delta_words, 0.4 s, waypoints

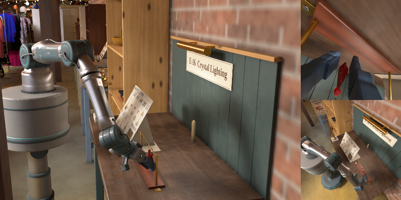R -8 619 1355, 54 68 49, -69 3 72, 23. Base. Camera 681, 0 24 97, 100 0 0

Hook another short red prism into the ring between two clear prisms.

R right 12 down 1 away 8 tipaway 0 close 13 B500500500
